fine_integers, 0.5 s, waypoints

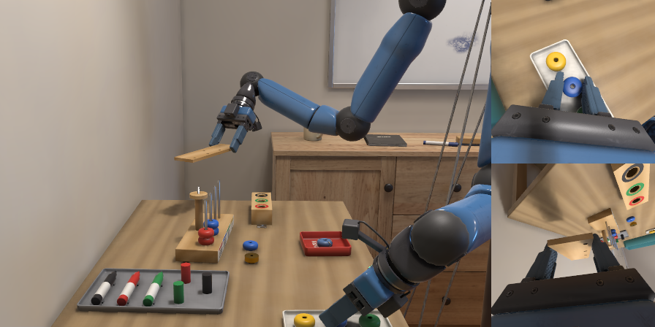R 570 -344 924, 43 55 -71, -79 62 0, 58. L 446 366 784, 49 -47 -73, -69 -72 0, 33. Base. Camera 684 1135 1213, -11 -97 -22, -99 12 0
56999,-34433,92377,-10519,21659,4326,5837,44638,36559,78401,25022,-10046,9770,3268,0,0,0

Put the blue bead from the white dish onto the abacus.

56997,-34442,92398,-10528,21607,4381,4645,45667,34417,83430,25032,-10039,9782,2468,-4,2,-1
